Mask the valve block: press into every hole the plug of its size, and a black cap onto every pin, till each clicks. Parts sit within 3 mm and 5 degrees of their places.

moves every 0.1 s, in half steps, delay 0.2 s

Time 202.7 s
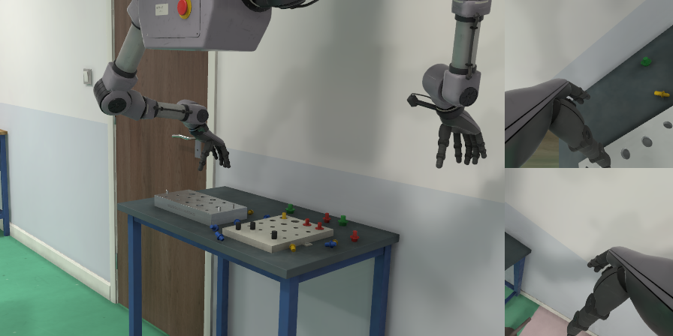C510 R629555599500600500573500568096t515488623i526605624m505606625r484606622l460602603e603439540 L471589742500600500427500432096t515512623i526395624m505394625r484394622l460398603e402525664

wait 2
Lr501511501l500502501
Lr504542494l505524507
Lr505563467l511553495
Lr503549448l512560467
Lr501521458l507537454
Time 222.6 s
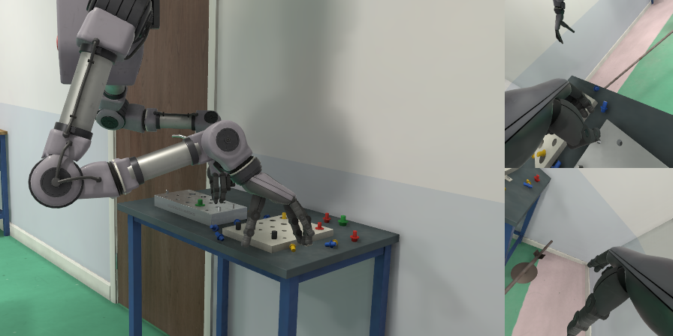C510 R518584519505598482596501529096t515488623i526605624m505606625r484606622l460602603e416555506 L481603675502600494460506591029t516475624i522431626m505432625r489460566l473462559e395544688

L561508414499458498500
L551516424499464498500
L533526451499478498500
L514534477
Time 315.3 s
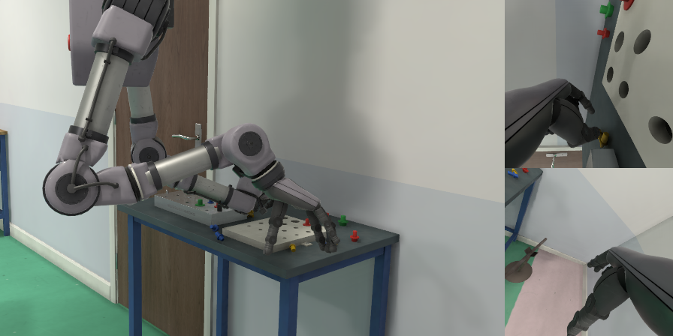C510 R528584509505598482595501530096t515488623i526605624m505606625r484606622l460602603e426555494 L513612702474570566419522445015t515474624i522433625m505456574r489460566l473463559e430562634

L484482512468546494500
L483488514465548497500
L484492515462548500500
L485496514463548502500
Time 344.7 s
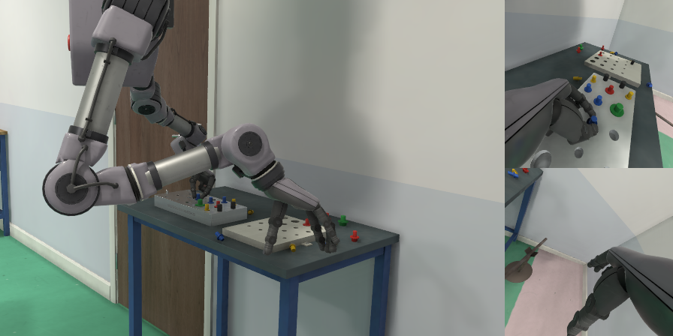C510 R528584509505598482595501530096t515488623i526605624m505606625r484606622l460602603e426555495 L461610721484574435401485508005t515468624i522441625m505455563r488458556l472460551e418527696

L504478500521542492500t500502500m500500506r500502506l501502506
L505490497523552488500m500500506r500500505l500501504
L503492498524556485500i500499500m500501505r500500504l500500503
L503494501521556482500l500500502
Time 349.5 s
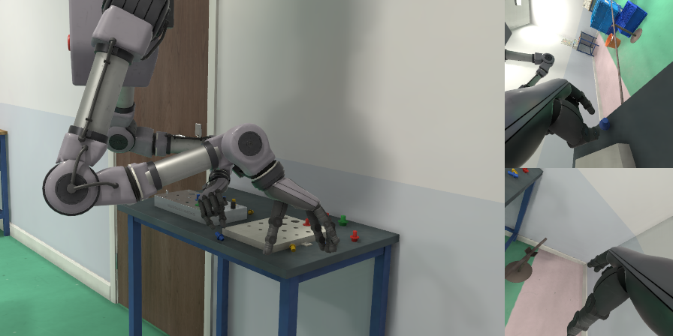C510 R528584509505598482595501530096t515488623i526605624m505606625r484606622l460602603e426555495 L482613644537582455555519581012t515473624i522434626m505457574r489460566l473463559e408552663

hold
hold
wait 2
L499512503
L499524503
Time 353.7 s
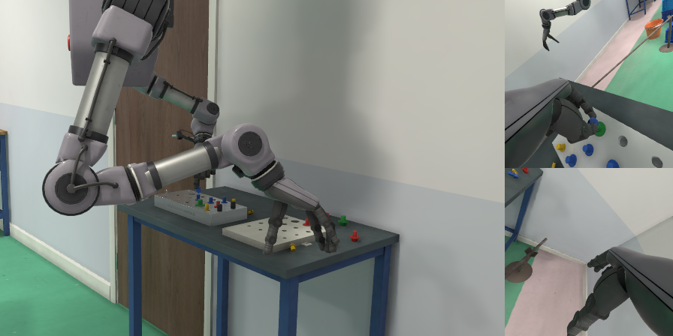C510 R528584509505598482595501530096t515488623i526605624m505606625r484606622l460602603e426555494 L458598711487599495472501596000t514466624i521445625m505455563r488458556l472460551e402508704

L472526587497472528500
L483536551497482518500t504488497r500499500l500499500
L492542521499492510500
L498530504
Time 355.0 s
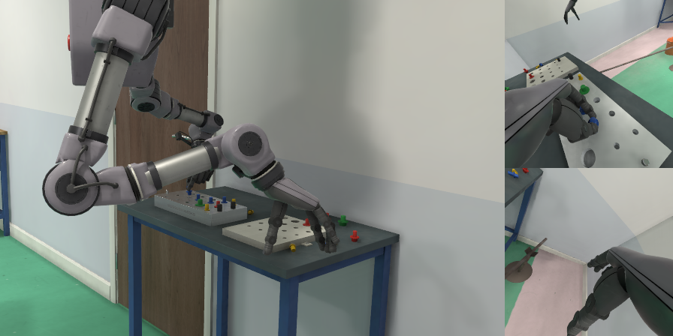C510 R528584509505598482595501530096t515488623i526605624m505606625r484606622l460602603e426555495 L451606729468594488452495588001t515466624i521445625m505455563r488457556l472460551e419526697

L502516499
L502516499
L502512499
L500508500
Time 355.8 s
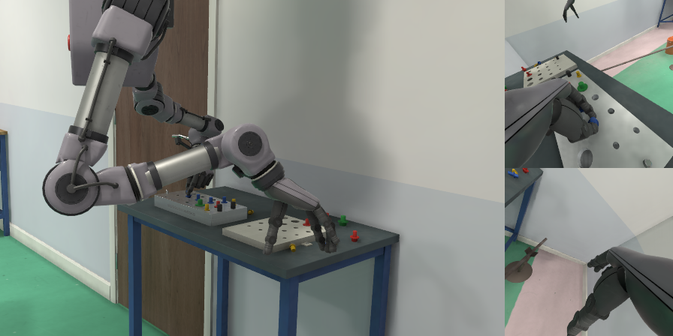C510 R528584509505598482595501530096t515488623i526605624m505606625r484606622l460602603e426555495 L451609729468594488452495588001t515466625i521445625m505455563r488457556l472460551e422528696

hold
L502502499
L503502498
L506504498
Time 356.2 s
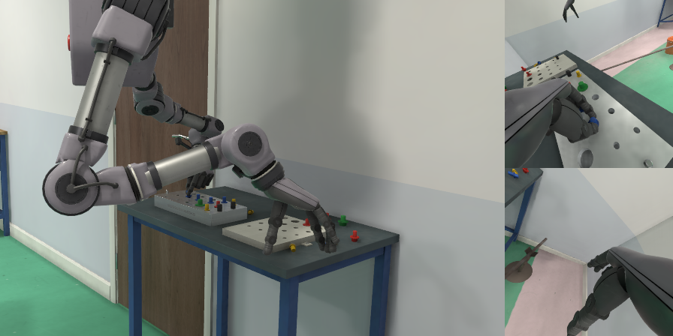C510 R528584509505598482595501530096t515488623i526605624m505606625r484606622l460602603e426555495 L452610729468594488452495588001t515466625i521445625m505455563r488457556l472460551e423528696

L503506498
hold
hold
hold
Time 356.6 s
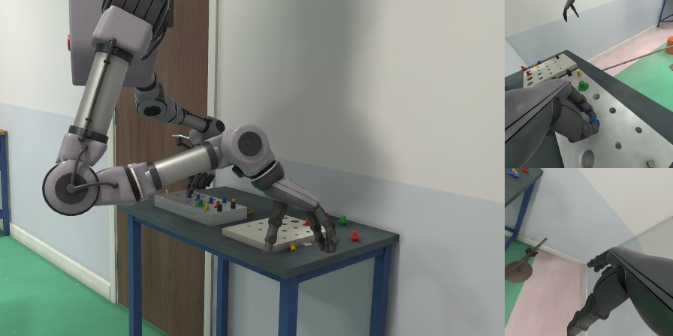C510 R528584509505598482595501530096t515488623i526605624m505606625r484606622l460602603e426555495 L452610729468594488452495588001t515466625i521445625m505455563r488457556l472460551e424529695

Lt501494498i499506498
L501504497t500499500i500500501
L501506497t500501500i500499500
hold
Lt500501500i500499499
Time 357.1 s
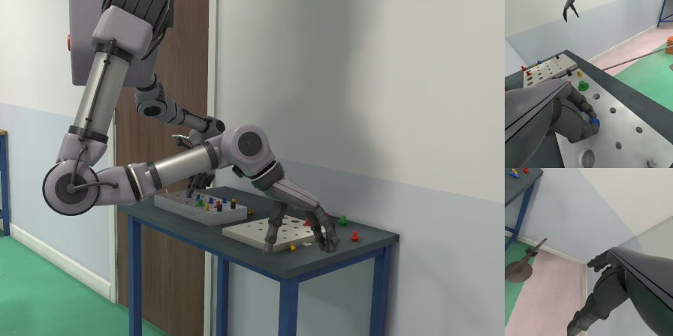C510 R528584509505598482595501530096t515488623i526605624m505606625r484606622l460602603e426555495 L452610728468594488453495588002t515468625i521444626m505455563r488457556l472460551e424529695

L498496501i500498500
L498478504502504496500t501504499i501494500m500500501
L497462507502512489500t501507499i501491500m500501505r500502504l500502504
L494464513505524478500t500505499m500500506r500503506l501503505
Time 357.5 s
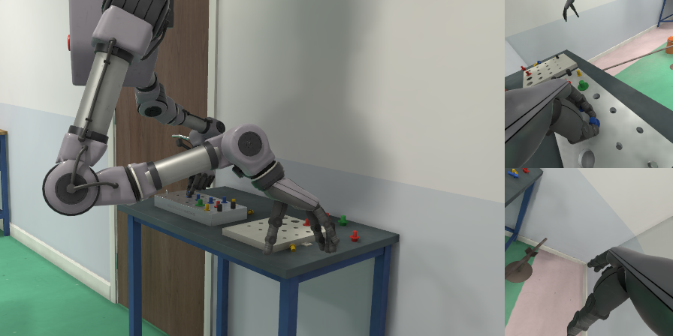C510 R528584509505598482595501530096t515488623i526605624m505606625r484606622l460602603e426555495 L452610728468594488453495588005t515469625i521443625m505455563r488457556l472460551e422528696

L494476520506534468500t499501500m500500506r500503507l501502506
L493490519506532468500m500500506r500501506l500501504
L495502515503524475500m500501505l500500503
L497516507500514486500
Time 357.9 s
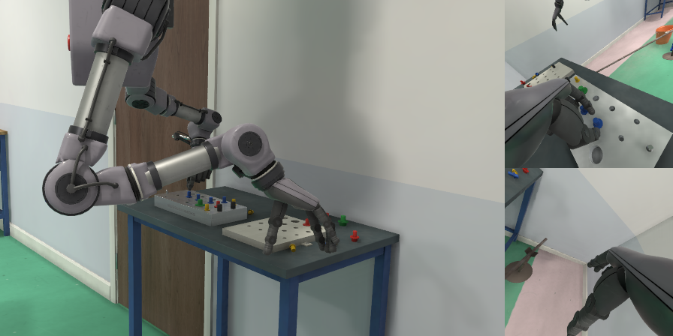C510 R528584509505598482595501530096t515488623i526605624m505606625r484606622l460602603e426555494 L452604732483599497469498595014t515474624i522435625m505456570r489461563l473462557e414521700

L499526498
L498530494m500500501
L496532493502500499500
Li500499501
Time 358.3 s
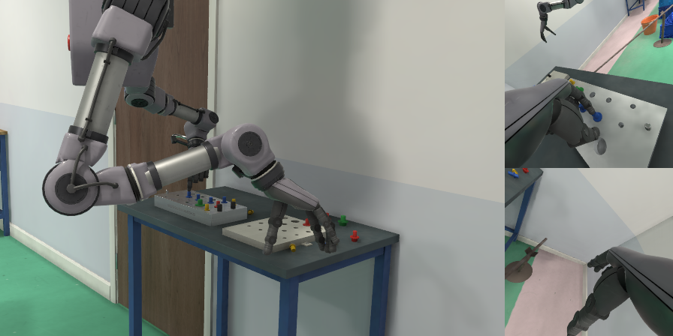C510 R528584509505598482595501530096t515488623i526605624m505606625r484606622l460602603e426555495 L452607733492600497477501597012t515473624i522435624m505457574r489460566l473462559e416523699

L495530492503500501500i500498502
L496530493
Li500497503
hold
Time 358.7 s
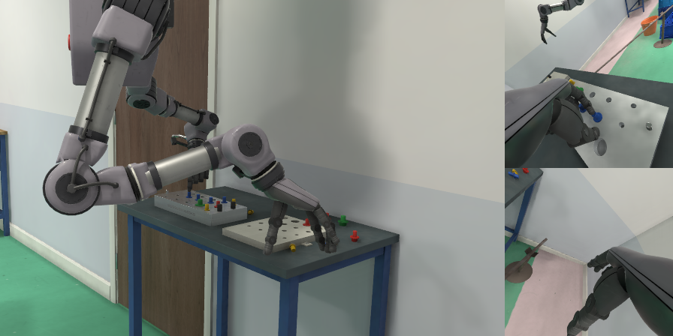C510 R528584509505598482595501530096t515488623i526605624m505606625r484606622l460602603e426555495 L452607733492600496478502598012t515473624i522436624m505457574r489460566l473462559e417524698

Li500496503
hold
Li500496503
L495528492i500495503
L495510492
L495492492
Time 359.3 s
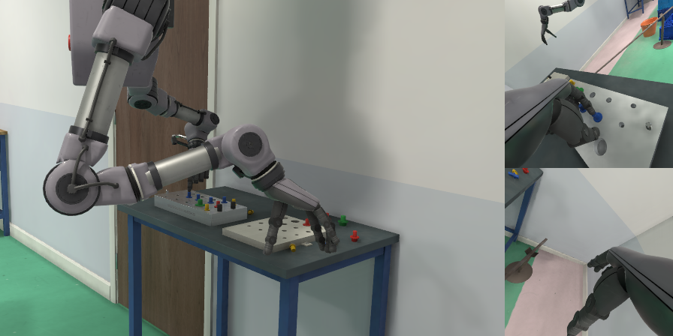C510 R528584509505598482595501530096t515488623i526605624m505606625r484606622l460602603e426555495 L452606733492600496478502598012t515473624i522436626m505457574r489460566l473462559e417524699

L496474493i500493501
L500462500i500499499
L500470504i500502498
Li500503499
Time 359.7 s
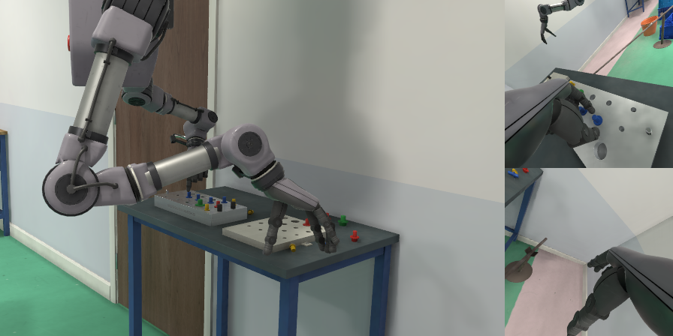C510 R528584509505598482595501530096t515488623i526605624m505606625r484606622l460602603e426556494 L451602732492600498478500598015t515473624i522431627m505457574r489460566l473462559e410518701

hold
Li500501500
L500500500
Lt500504501i500495501m500500504
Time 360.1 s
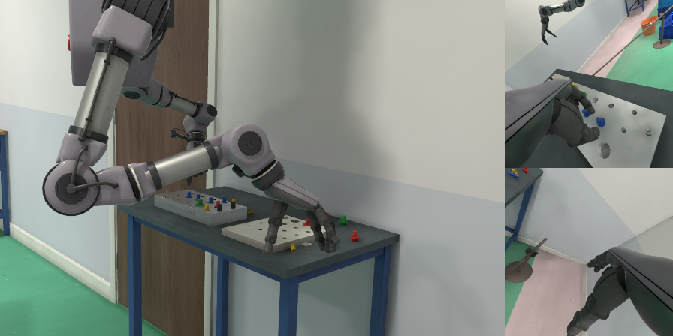C510 R528584509505598482595501530096t515488623i526605624m505606625r484606622l460602603e426555494 L452601732492600498478500597013t515473624i522434626m505457574r489460566l473462559e410516702

Lt500515502i502481502m500495522
Lt500529501i503470501m500471544
Lt500532498i503471498m500448543
Lt500524496i502480496m500446525
Lm500468505
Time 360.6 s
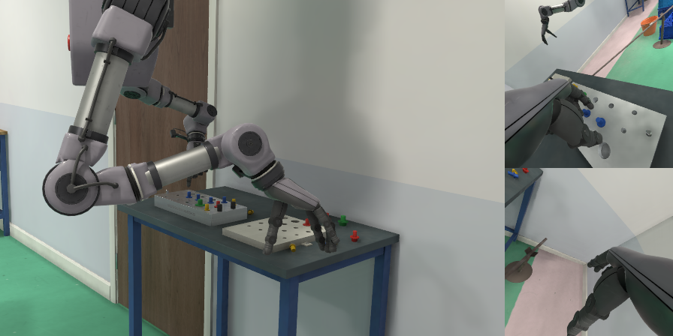C510 R528584509505598482595501530096t515488623i526605624m505606625r484606622l460602603e426555495 L451601732492600498478500597068t515500626i525404627m505430619r489460566l473462559e410516702

Lm500484500
hold
hold
L503500498t500497501i500501500m500501500
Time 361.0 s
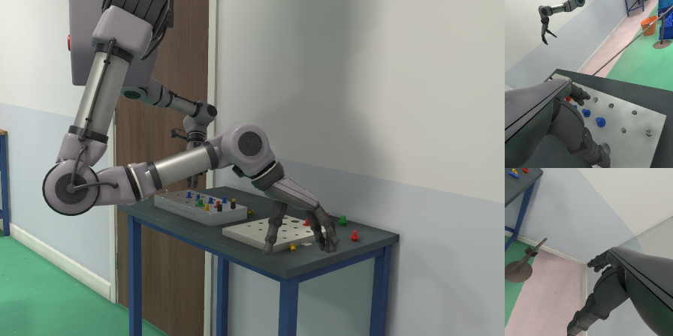C510 R528584509505598482595501530096t515488623i526605624m505606625r484606622l460602603e426555495 L452601732492600498478500597096t515512623i526395625m505395625r489460566l473462559e410516702

L522502486500496500500t500490502i500504501m500504500
L544504472499494498500t500487502i499506501m500508500
L562504460499490498500t500487501i499506500m500509500
L574504455501488497500t500489500i500505499m500510500
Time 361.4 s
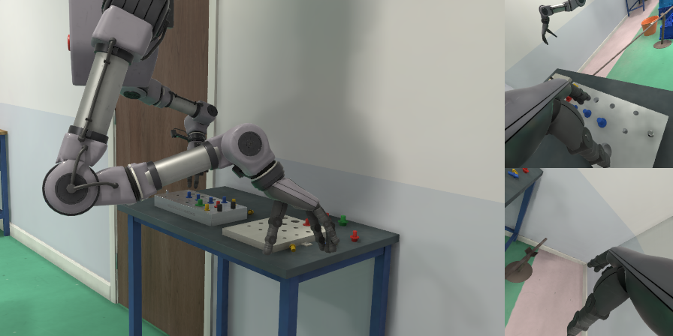C510 R528584509505598482595501530096t515488623i526605624m505606625r484606622l460602603e426555495 L454601730492600498476500597092t515506624i525401626m505397625r489460566l473462559e410517701

L585506448501486497500t500490500m500510500
L592506444498486497500t500490500i500505499m500511500
L599506436498484497500t500490500i499507499m500511500
L599506436500484496500t500490500i499509500m500511500
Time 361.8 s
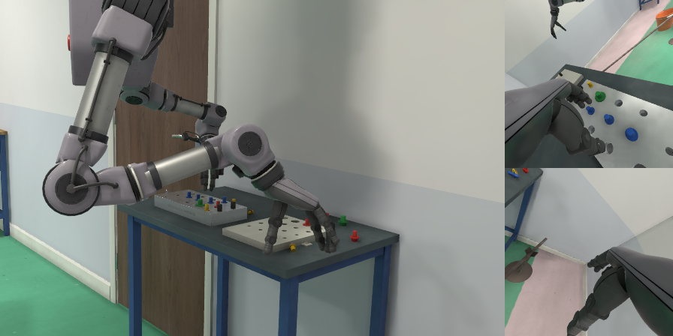C510 R528584509505598482595501530096t515488623i526605624m505606625r484606622l460602603e426555495 L470602720494600497468500595068t515492625i525408626m505410625r489460566l473462559e413524698

L599508436501484497500t500491500i499510500m500511500
L599508439501486497500t500491500i499511500m500511500
L602506437500484496500t500492500i499511500m500511500
L602506437500484496500t500497500i499511500m500505500
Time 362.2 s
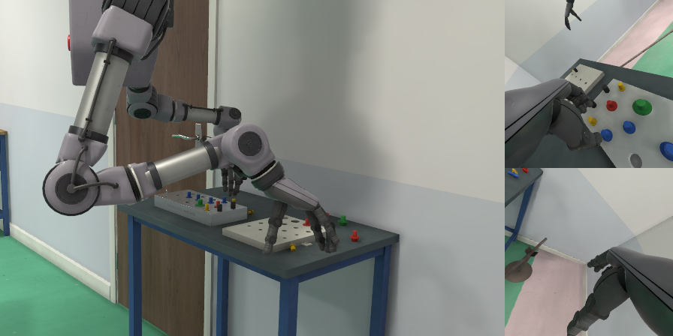C510 R528584509505598482595501530096t515488623i526605624m505606625r484606622l460602603e426555495 L494603706496600496456502590040t515479625i523422626m505426625r489460566l473462559e422535690

L598508438501484497500t500497500i499506500m500504500
L599508436501484497500t500499500i500501500m500501500
L599506439500486496500t501494498i500502499m500504499
L599506439501486494500t500499500i500502500m500501500
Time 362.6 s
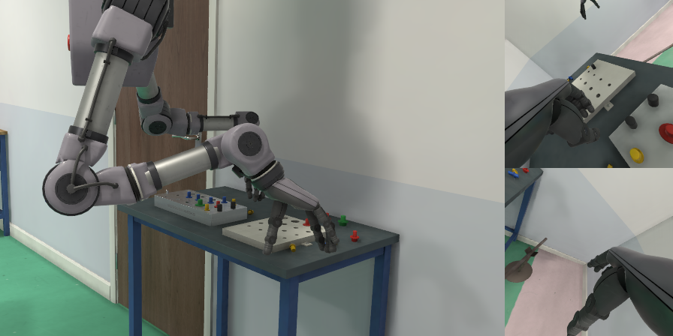C510 R528584509505598481595501530096t515488623i526605624m505606625r484606622l460602603e426555495 L512605694498600496447503585027t515474625i522431626m505432626r489460566l473462559e436545678

L601506438502484496500
L598506438501484497500i500501500
L589506443501486497500
L576508452501488497500
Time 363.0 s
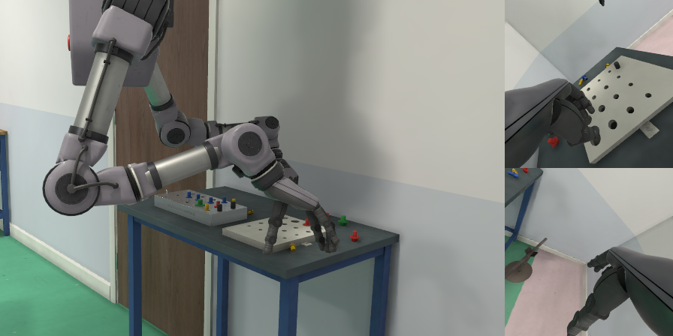C510 R528584509505598481595501530096t515488623i526605624m505606625r484606622l460602603e426555495 L533606681501600496438504579024t515473625i522433626m505434625r489460566l473462559e451549665

L554516466501492497500
L532522480502494499500
L513516491
hold
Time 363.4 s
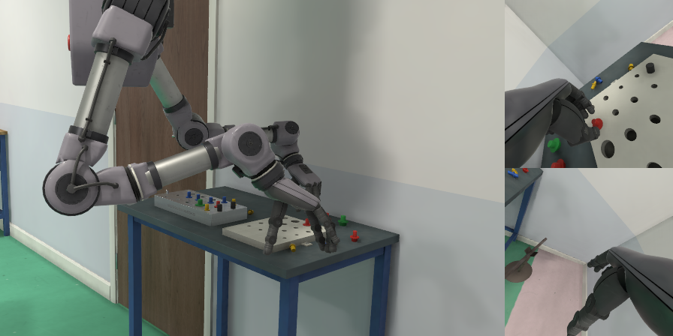C510 R528584509505598482595501530096t515488623i526605624m505606625r484606622l460602603e426555495 L547608672503600495433505574024t515473625i522433625m505434625r489460566l473462559e462548657

hold
hold
hold
hold
hold
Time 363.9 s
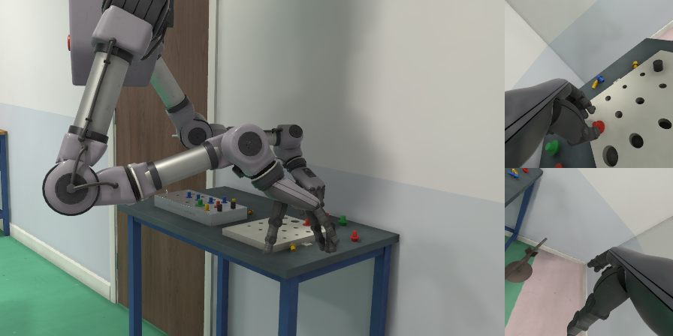C510 R528584509505598482595501530096t515488623i526605624m505606625r484606622l460602603e426555495 L548610671503600496432505573024t515473625i522433625m505434625r489460566l473462559e462548657

L500512500
L501524502
L501528502
L499524503
L498516501
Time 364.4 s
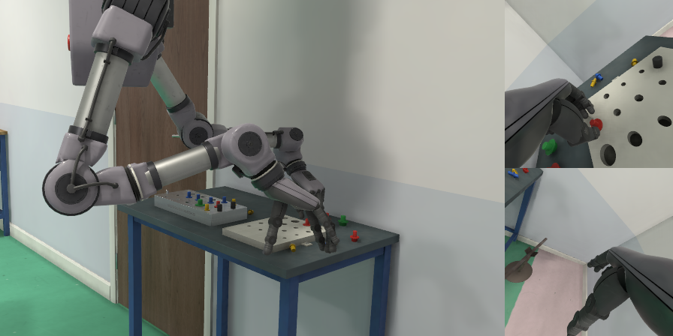C510 R528584509505598482595501530096t515488623i526605624m505606625r484606622l460602603e426555495 L548613672503600496432505573024t515473625i522433625m505434625r489460566l473462559e464548657

hold
hold
hold
Lt500497500i500501500m500502500
Lt500493500i500504500m500505500
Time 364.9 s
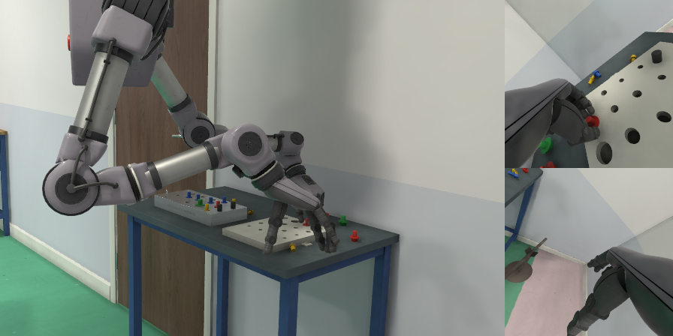C510 R528584509505598482595501530096t515488623i526605624m505606625r484606622l460602603e426555495 L548616672503600496432505573024t515473625i522433625m505434625r489460566l473462559e464547657

Li500504500m500505500
Lt500494500i500505500m500506500
Lt500494500i500505500m500506500
Lt500494500i500505500m500506500
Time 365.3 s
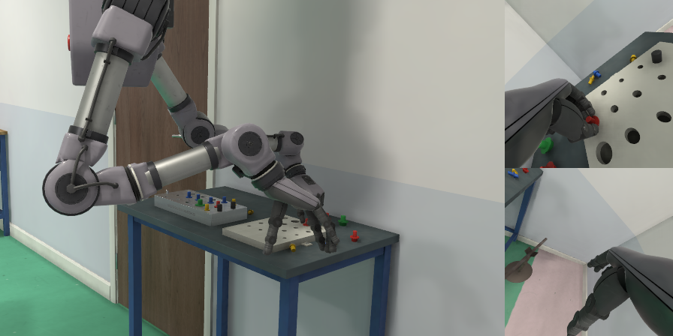C510 R528584509505598482595501530096t515488623i526605624m505606625r484606622l460602603e426555495 L548616672503600496432505573013t515466625i522438625m505439626r489460566l473462559e464547656

Lt500494500i500505500m500506500
Lt500499499i500505500m500501499
hold
L500502500t501487496i500503498m500506497
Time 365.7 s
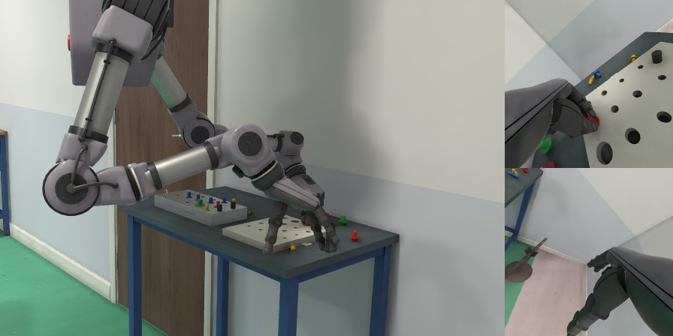C510 R528584509505598482595501530096t515488623i526605624m505606625r484606622l460602603e426555495 L548615672503600496432505573005t515464626i521443626m505443626r489460566l473462559e464547656

Lt502479493i500505497m500509496r500500497l500500498
Lt502480494m500509497
L500496500t502483494i499507497r500500497l500500497
L492476503500502500500i499508497m500510496r500500497
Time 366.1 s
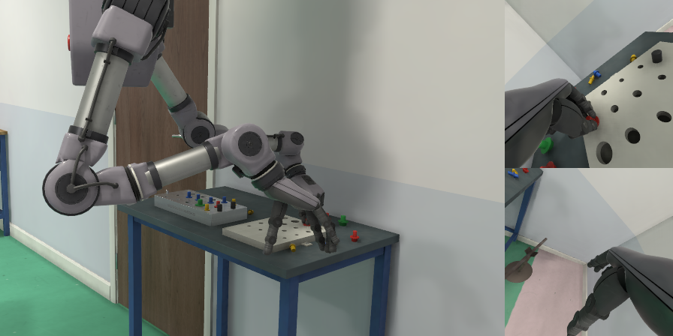C510 R528584509505598482595501530096t515488623i526605624m505606625r484606622l460602603e426555495 L548616672503600496432505573003t515461625i521443625m505443626r489460563l473462558e464547656

L481454507500506500500t501483494l500500498
L463436516500512500500r500500497l500500498
L444430524500518500500t502481493i499509497m500511495r500499497l500500498
L418442536500526500500t502479492i499510497m500512494l500499498
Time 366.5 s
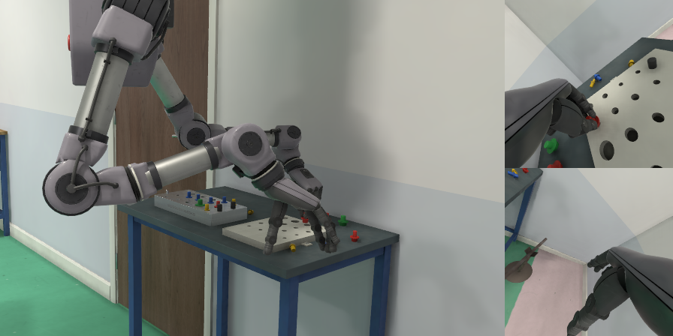C510 R528584509505598482595501530096t515488623i526605624m505606625r484606622l460602603e426555494 L544607673503600496435505576003t515461625i521443625m505443626r489460560l473462555e459549659

L395464543498532501500t502478492r500499498l500499498
L384484548498536501500t502478491i499510496r500499498l500499498
L378492550498538501500
L376496551498538501500
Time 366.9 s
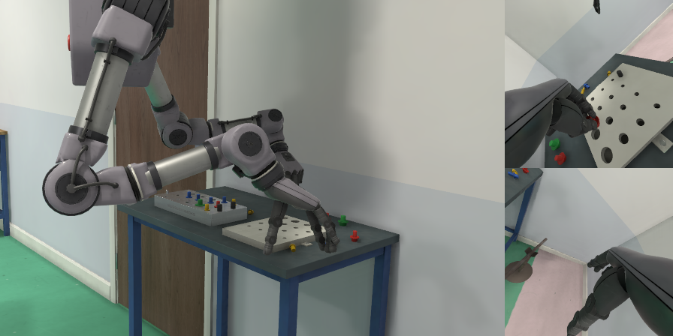C510 R528584509505598482595501530096t515488623i526605624m505606625r484606622l460602603e426555494 L522598683503600497455504589002t515460625i521443625m505443626r488459557l473461552e442548672

L372500553498540501500m500513494r500499499l500499499
L374500555498540501500
L371500554498540501500
L371500554498540501500
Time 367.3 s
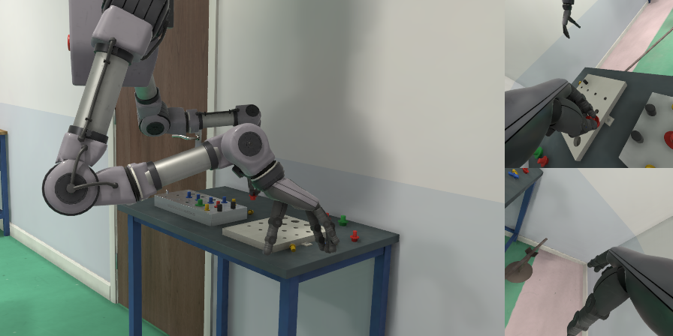C510 R528584509505598482595501530096t515488623i526605624m505606625r484606622l460602603e426555494 L499598692502600496478504598002t515460625i521443625m505443626r488458555l472460551e424539686

L372502553498540501500
L375500554498540501500
L375502554499538503500
L386508549499536503500
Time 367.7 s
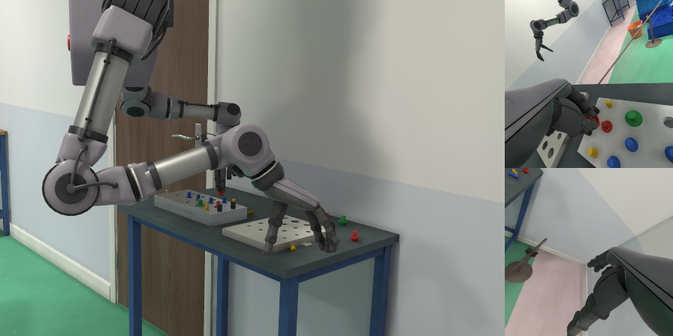C510 R528584509505598482595501530096t515488623i526605624m505606625r484606622l460602603e426555494 L473598703500600495507505600002t515460625i521443625m505443626r488457555l472460551e410525696

L398520541498532501500
L433532526500520500500
L468540513501510502500
L492530503
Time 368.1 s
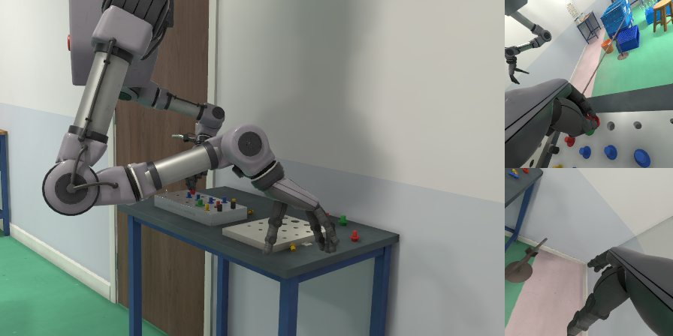C510 R528584509505598482595501530096t515488623i526605624m505606625r484606622l460602603e426555494 L452603712499600495529505596002t515460625i521443625m505443626r488457555l472460551e404518699

hold
hold
L500500500
hold
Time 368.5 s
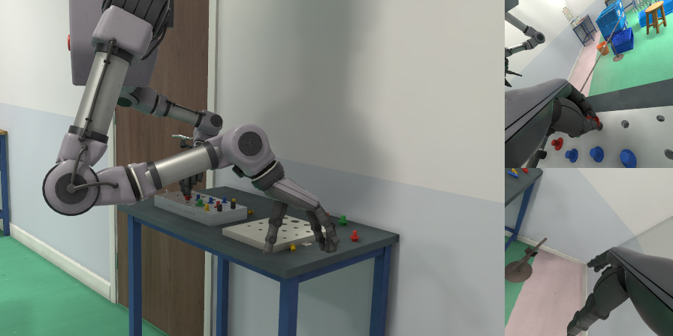C510 R528584509505598482595501530096t515488623i526605624m505606625r484606622l460602603e426555495 L452605712498600495529505595002t515460625i521443625m505443626r488457555l472460551e405522697

hold
hold
L501504502499500498500
L501510502498500497500
L501512502
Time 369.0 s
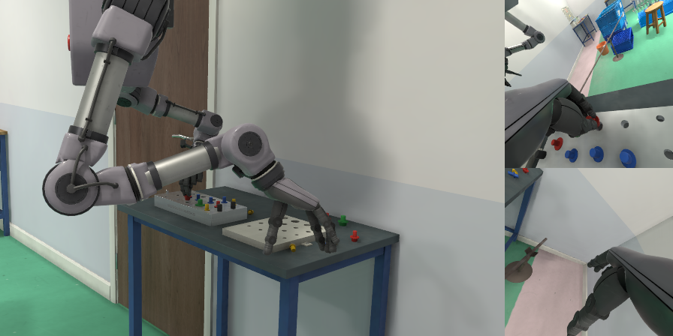C510 R528584509505598482595501530096t515488623i526605624m505606625r484606622l460602603e426555495 L452606712499600495530505595002t515460625i521443625m505443626r488457555l472460551e405522697

L500510500
L500510500
L500512500
hold
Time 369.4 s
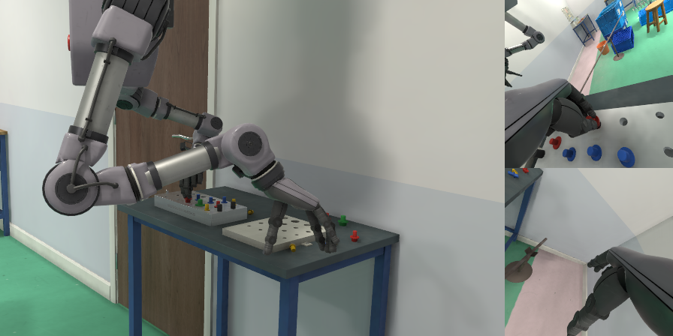C510 R528584509505598482595501530096t515488623i526605624m505606625r484606622l460602603e426555495 L452608712500600494530506595002t515460625i521443625m505443626r488457555l472460551e406525695

hold
hold
L500512500
L499522498
L500526496
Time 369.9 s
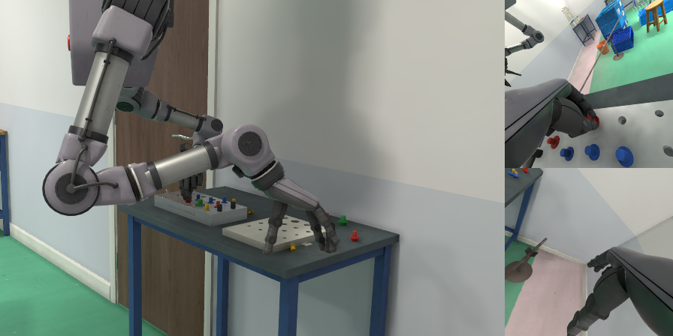C510 R528584509505598482595501530096t515488623i526605624m505606625r484606622l460602603e426555495 L452609712500600495530505595002t515460625i521443625m505443626r488457555l472460551e407526694

L498528494
L498528494
L497526492
L498518494
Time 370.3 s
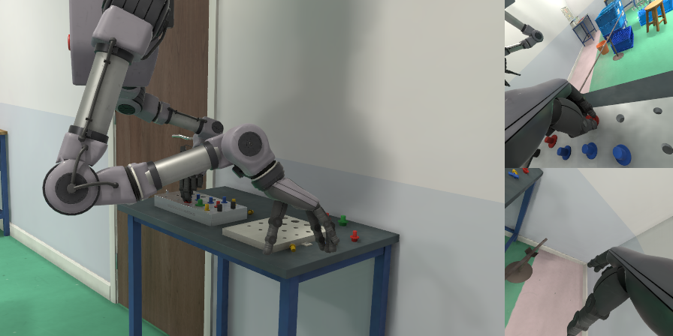C510 R528584509505598482595501530096t515488623i526605624m505606625r484606622l460602603e426555495 L452611713499600494530506595002t515460625i521442625m505443626r488457555l472460551e407528693

L498510494
L500500496
L500494496
L501492497t502478491m500512495
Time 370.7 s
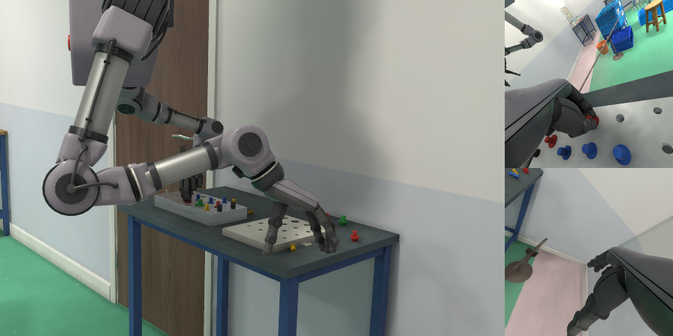C510 R528584509505598482595501530096t515488623i526605624m505606625r484606622l460602603e426556495 L452611712500600495530505595002t515460625i521443625m505443626r488457555l472460551e407527694

hold
hold
L502496499t502482494i499506498m500508496
Lt500494498i500502499m500503498
L500498500t500501500i500499500m500499500
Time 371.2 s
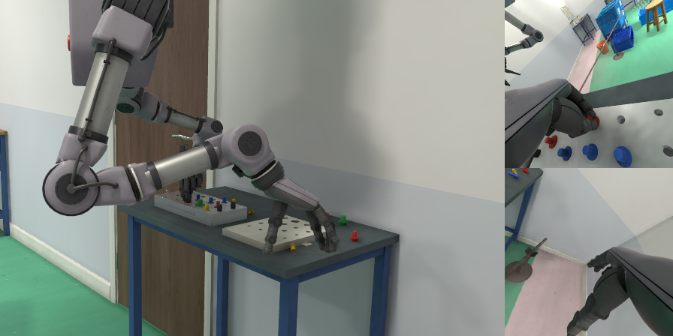C510 R528584509505598482595501530096t515488623i526605624m505606625r484606622l460602603e426555494 L452610712500600495529505595004t515462625i521443625m505443626r488457555l472460551e407527694

L500500500
L500498500i500499500m500499500
L502494499t500500499i500499500m500499500
L507476496500498500500t500502500i500497500m500497500
L515460486500496500500t500507499i501494500m500494499r500501503l500501502
L536462460500492500500t500510499i501491500m500492499r500502506l500501504
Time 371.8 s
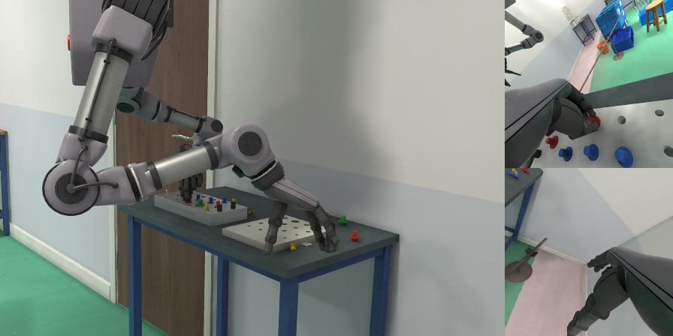C510 R528584509505598482595501530096t515488623i526605624m505606625r484606622l460602603e426555495 L453608712500600495529505596009t515465625i522440625m505441627r488457555l472460551e406525695

L560478433498488501500t500510499i501490500m500492499r500503507l500501504
L577494413498484501500t500506500i501494500r500501506l500501505
L586498407498482501500t500502500i500498500m500498500r500500504l500501504
L586500407497482499500i500501500r500500503l500501503
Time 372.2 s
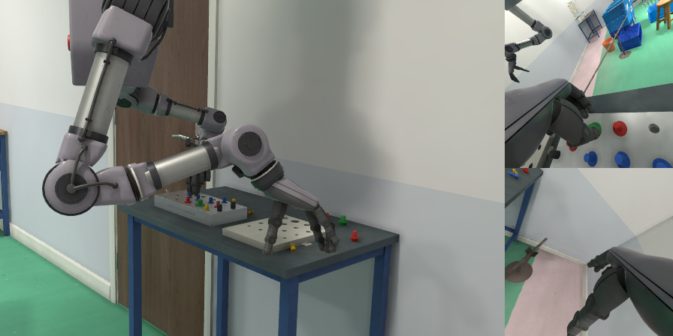C510 R528584509505598482595501530096t515488623i526605624m505606625r484606622l460602603e426555495 L463603700499600495521505598029t515475624i523430625m505432625r489460563l473462556e405526695

L587500406497482499500i500502500r500500502l500500502
L586500405497480499500
L584500406500482500500
L584500408500482500500
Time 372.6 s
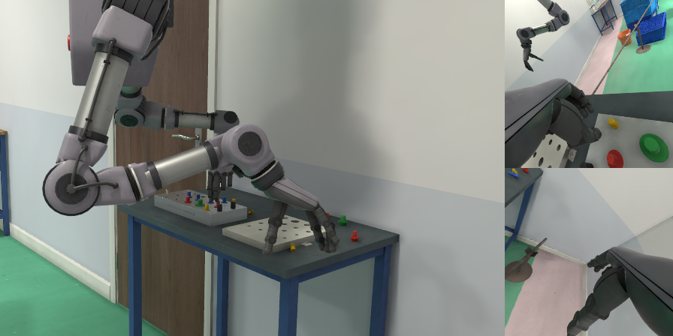C510 R528584509505598481595501530096t515488623i526605624m505606625r484606622l460602603e426555495 L481603680500600493508507599029t515475624i522431625m505432625r489460566l473462559e412540683

L586500405500482500500
L586500407497482499500
L586500407497482499500
L587500406500480500500
